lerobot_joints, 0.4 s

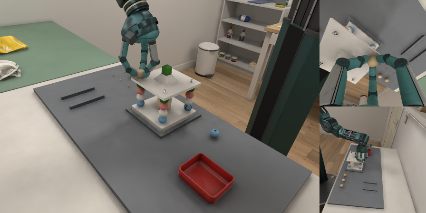R joints -25 37 54 37 -107 70, 476 252 158, 0 -1 -100, 78 -63 0, 20, tips 0 -18 151, 16 9 152, -16 9 152. Torso joints 836. Base. Camera 425 835 429, -1 -83 -56, -100 -2 5
{"j1.pos": -24.9, "j2.pos": 37.2, "j3.pos": 53.7, "j4.pos": 36.9, "j5.pos": -107.2, "j6.pos": 70.2, "grip.pos": 14, "thumb_x.pos": 0.0, "thumb_y.pos": -18.4, "thumb_z.pos": 151.5, "index_x.pos": 15.8, "index_y.pos": 9.1, "index_z.pos": 151.7, "middle_x.pos": -16.1, "middle_y.pos": 9.3, "middle_z.pos": 151.5, "t1.pos": 836.4, "forward.pos": 0.0, "left.pos": 0.0, "turn_left.pos": 0.0}

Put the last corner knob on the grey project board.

{"j1.pos": -25.0, "j2.pos": 37.2, "j3.pos": 54.9, "j4.pos": 37.0, "j5.pos": -108.6, "j6.pos": 70.5, "grip.pos": 3, "thumb_x.pos": 0.0, "thumb_y.pos": -4.4, "thumb_z.pos": 144.5, "index_x.pos": -3.4, "index_y.pos": -2.0, "index_z.pos": 140.6, "middle_x.pos": 1.7, "middle_y.pos": -1.6, "middle_z.pos": 140.7, "t1.pos": 836.5, "forward.pos": 0.1, "left.pos": 0.0, "turn_left.pos": 0.0}
